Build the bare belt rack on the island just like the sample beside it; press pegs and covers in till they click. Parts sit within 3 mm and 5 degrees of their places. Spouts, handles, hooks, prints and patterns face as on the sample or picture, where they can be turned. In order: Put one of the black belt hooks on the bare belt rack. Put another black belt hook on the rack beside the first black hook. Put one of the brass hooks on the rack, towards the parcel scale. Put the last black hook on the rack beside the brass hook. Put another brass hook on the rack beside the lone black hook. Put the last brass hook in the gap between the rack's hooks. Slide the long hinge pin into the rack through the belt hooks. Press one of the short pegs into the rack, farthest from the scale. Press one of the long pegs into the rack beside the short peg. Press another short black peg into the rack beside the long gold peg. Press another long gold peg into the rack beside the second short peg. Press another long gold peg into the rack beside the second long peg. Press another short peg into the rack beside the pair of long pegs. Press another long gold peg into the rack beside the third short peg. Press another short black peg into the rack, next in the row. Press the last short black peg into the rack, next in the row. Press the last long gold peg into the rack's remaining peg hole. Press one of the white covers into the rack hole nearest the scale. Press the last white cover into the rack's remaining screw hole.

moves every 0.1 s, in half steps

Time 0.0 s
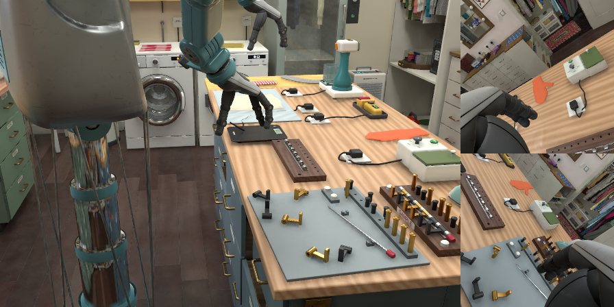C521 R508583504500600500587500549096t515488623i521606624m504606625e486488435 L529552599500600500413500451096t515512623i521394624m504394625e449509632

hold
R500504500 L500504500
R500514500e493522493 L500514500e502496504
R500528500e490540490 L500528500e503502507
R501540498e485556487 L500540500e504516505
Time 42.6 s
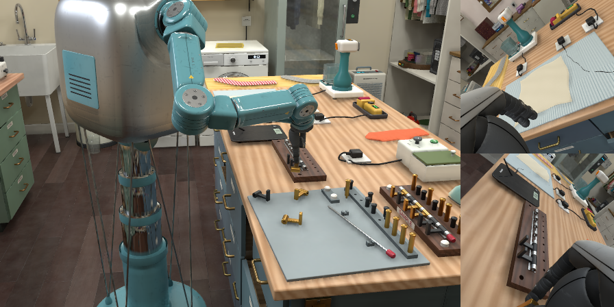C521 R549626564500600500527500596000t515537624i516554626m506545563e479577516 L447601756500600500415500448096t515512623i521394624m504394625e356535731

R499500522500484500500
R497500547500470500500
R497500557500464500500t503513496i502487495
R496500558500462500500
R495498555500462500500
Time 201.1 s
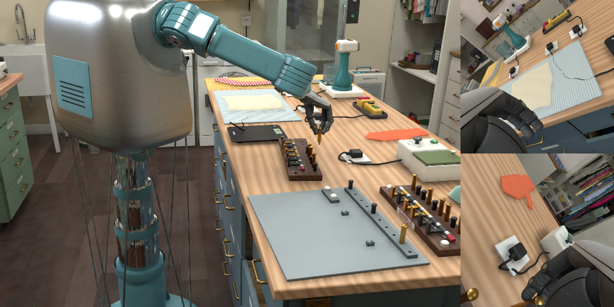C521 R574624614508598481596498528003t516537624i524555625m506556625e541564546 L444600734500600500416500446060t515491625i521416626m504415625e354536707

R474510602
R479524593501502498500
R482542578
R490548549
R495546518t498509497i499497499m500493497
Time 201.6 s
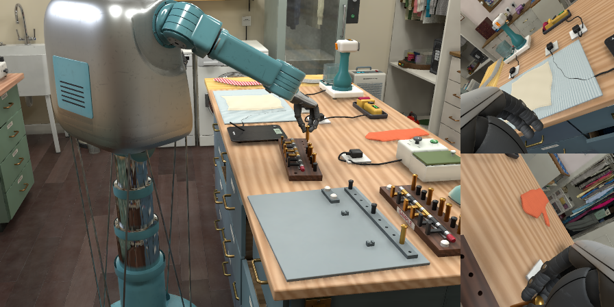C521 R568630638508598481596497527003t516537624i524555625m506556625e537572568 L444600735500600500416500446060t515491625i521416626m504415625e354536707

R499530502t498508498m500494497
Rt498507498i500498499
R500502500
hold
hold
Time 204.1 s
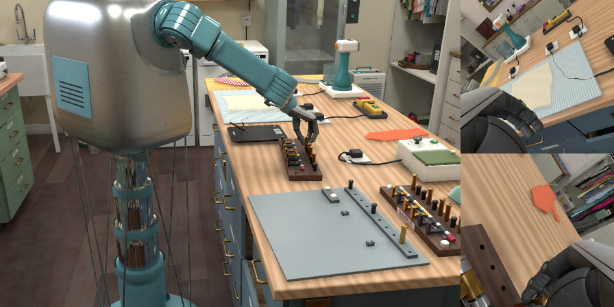C521 R568642639510598482596495527001t514538624i523552624m506556625e534576570 L444600734500600500416500446060t515491625i521416626m504415625e354536707

hold
R500510497e503496502
R498500499t502511496i499498499m500494497
R500496500t500504499i500499500m500497499
R500496500t500499500i500499500m500500499
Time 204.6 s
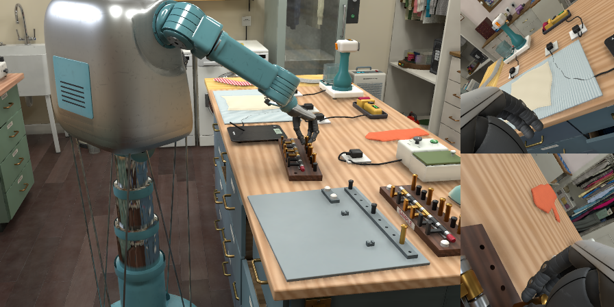C521 R568642639509598481596497527003t515537624i524553624m506557626e535575570 L444600734500600500416500446060t515491625i521416626m504415625e354536707

R500496500t500499500i500500499m500501500
R500494500t500498500i500501500m500501500
R501488498505500503500t500498500i500503500m500502500
R501480498511500505500t500497499i500504500m500504499
R501472496519500508500t500497499
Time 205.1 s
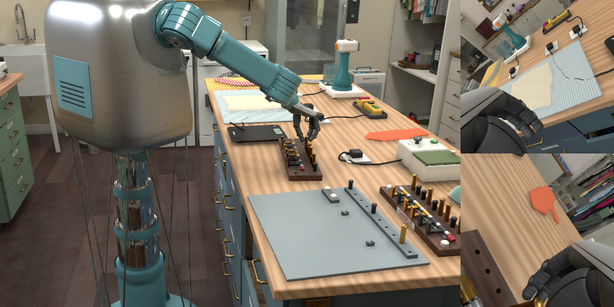C521 R568638639506599487596498527010t514534624i524557624m506561625e536574568 L444600735500600500416500446060t515491625i521416626m504415625e354536707

R502468494522500511500t500498500i500503500
R503472495520500509500i500503501
R502478497515500506500t501502501i500501502m500498501
R500486500t501505500i500499501m500496500
Ri500496500m500496500
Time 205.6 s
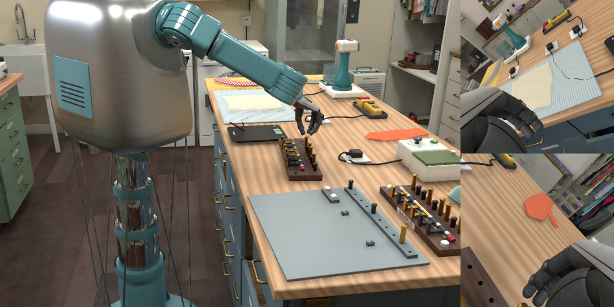C521 R568633639501600500596500527009t515535624i524559625m506559625e538572559 L444600734500600500416500446060t515491625i521416626m504415625e354536707

Rt500505500i500494500m500495500
R500504500t500504500m500496500
R500506500502500501500t500504500i500495500m500495500
R500506500t500504500i500496500m500495500
Ri500498500m500498500
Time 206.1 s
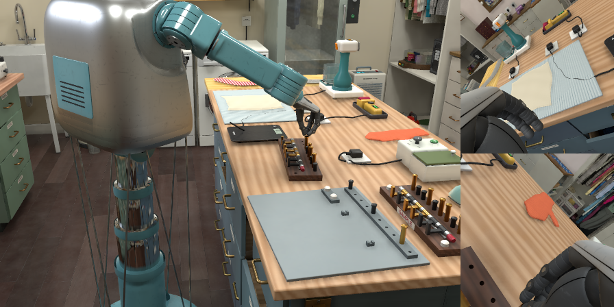C521 R568633639500600501596500527000t515541624i524552626m506552625e538572559 L444600734500600500416500446060t515491625i521416626m504415625e354536707

Rt500504499i499496499m500498499
Rt501509497i498494498m499496498
Rt501513495i498493497m499494497
Rt501505498i499497498m500498499
R500504497t501502499i500499499m500499500
R501506496
R501508496
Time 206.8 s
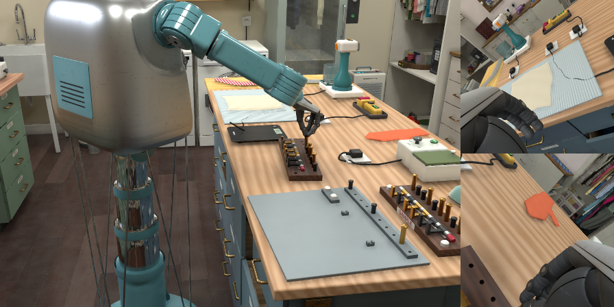C521 R568634638500600501596500527000t515542624i524551625m506551624e538572559 L444600734500600500416500446060t515491625i521416626m504415625e354536707

R500512497
R498516499t500505499i499497499
R497520500t501507498i499496499m501500500
R498530499
R498538496
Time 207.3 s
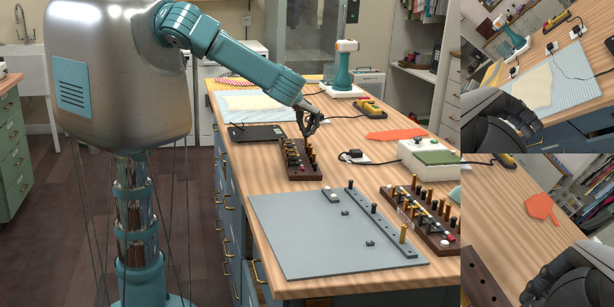C521 R568635639501600501596499527000t515542624i524550625m506550623e538573559 L444600734500600500416500446060t515491625i521416626m504415625e354536707

R499536494t500506498
R499530494496500502500m500500501
R497528493t501508498i499496499
hold
hold
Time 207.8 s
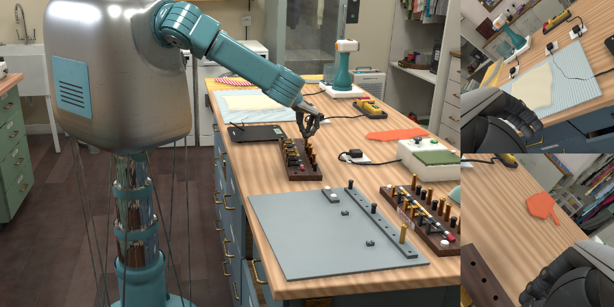C521 R568636639501600501596499527000t515542624i524549625m506549622e537574560 L444600734500600500416500446060t515491625i521416626m504415625e354536707

R502520497
R504512501
R505502503
R503492500
R503478492500498500500t500502498i499501499m500503501e510484490
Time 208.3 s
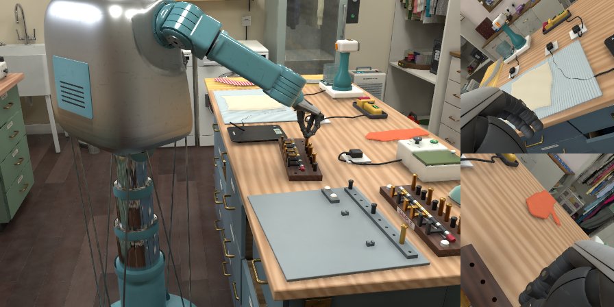C521 R568635639500600499596501527000t515542624i524549625m507550624e538573560 L444600735500600500416500446060t515491625i521416626m504415625e354536707

R507468480t500493500i500508501m500509501e513476478
R513468453497498498500t500488500i500510500m500513501
R520474426494498498500t500489501
R524482411493496500500i500511499
R524488407493496500500t500497500
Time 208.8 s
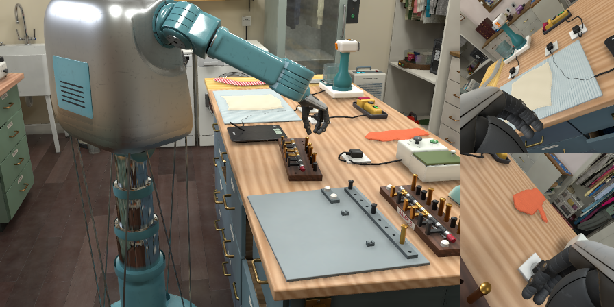C521 R572628624501600496596500529016t515531625i524559625m507563625e541566547 L444600734500600500416500446060t515491625i521416626m504415625e354536707

R524492404492496497500
R525496402492496497500
R528498402492496497500
R526500401491496499500
R526502401491496499500
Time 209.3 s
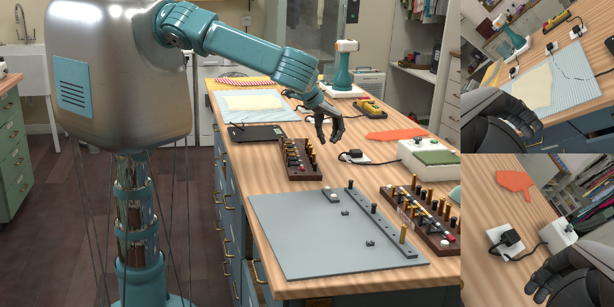C521 R579627598504599489595500533019t515530624i524564626m507564625e539555527 L444600734500600500416500446060t515491625i521416626m504415625e354536707

R525506402492496497500
R525510405492496497500
R524514407492496497500
R524524411494496498500
R519532421494498498500
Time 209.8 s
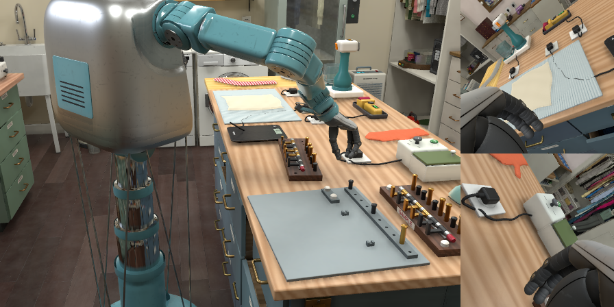C521 R586630572507598483593500537019t515530624i524564626m507564625e534544514 L444600734500600500416500446060t515491625i521416626m504415625e354536707

R514536446
R508536471498500499500
R503524492498498499500
hold
R500500500
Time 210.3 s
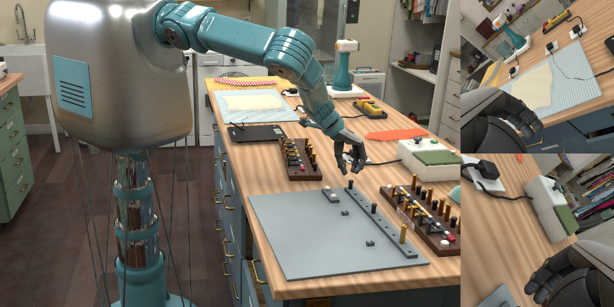C521 R588637565508598481593500537019t515530624i524564626m507564625e534544514 L444600734500600500416500446060t515491625i521416626m504415625e354536707

hold
R500504500
R502518497
R502534494
R503540492
R504538491t500503500i500497500m500497500
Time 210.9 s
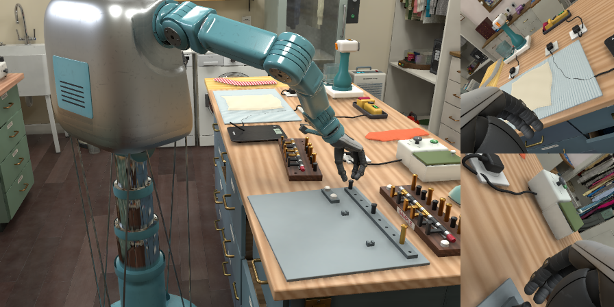C521 R589643563508598481593500537019t515530624i524564626m507564625e534548515 L444600734500600500416500446060t515491625i521416626m504415625e354536707

R502526494t500505500i500494500m500495500
R500512497t500505500m500495500
R499504502t500505500i500494500m500495500
Rt500504500i500494500m500495500
Rt500504500i500494500m500495500
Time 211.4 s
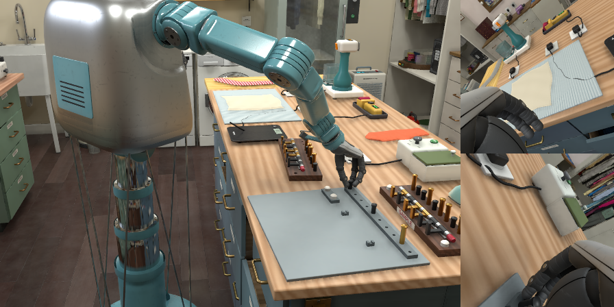C521 R589646563508598481593500537006t515535625i524557626m507557626e534550516 L444600734500600500416500446060t515491625i521416626m504415625e354536707

Rt500501499i500498499m500499499
Rt500506498i499498498m499498498
Rt501510497i499496498m499496498
Rt501512496i499495498m499495498
hold
